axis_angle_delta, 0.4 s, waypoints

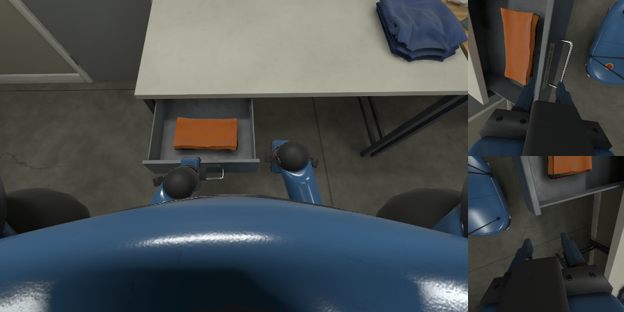R 339 -142 851, 35 0 -94, 94 0 35, 59. L 302 127 844, 45 0 -89, -89 0 -45, 44. Base. Head 0 69. Camera 82 -3 1525, 36 0 -93, 0 -100 0

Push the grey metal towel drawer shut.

right position: 0.2 0.1 -0.1; rotation: -0.57 0.82 -0.05 0.2
left position: 0.2 0.1 -0.1; rotation: -0.58 0.81 -0.10 0.2
base: -0.9 -0.8 0.0
